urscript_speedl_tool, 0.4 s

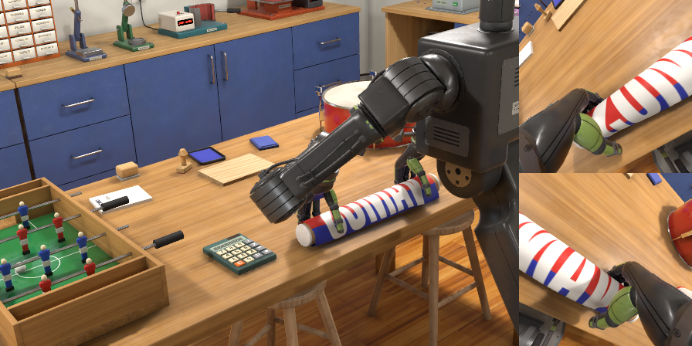R 360 821 1767, 19 94 -29, -54 35 77, 77, tips 15 -1 125, 20 89 126, 4 92 125, -13 95 122, -28 95 107. L 114 821 1591, 19 94 -29, 54 -34 -77, 77, tips 15 1 125, 21 -89 127, 4 -92 125, -12 -94 122, -28 -94 107. Base. Camera 851, -2 39 92, 100 6 0

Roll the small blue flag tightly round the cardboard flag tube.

speedl(in_tool([0.000, -0.002, -0.001, 0.00, 0.00, 0.00]), a=5) # right
rq_move(16) # right
set_thumb([0.000, 0.000, 0.000]) # right
set_index([0.001, 0.013, -0.003]) # right
set_middle([0.000, 0.009, 0.001]) # right
set_ring([0.000, 0.000, 0.000]) # right
set_little([0.000, 0.000, 0.000]) # right
speedl(in_tool([0.000, 0.001, -0.002, 0.00, 0.00, 0.00]), a=5) # left
rq_move(18) # left
set_thumb([0.000, -0.003, 0.000]) # left
set_index([-0.001, -0.013, -0.002]) # left
set_middle([0.000, -0.009, 0.001]) # left
set_ring([0.000, 0.000, 0.000]) # left
set_little([0.000, -0.005, -0.002]) # left
set_base([0.000, 0.000, 0.000])
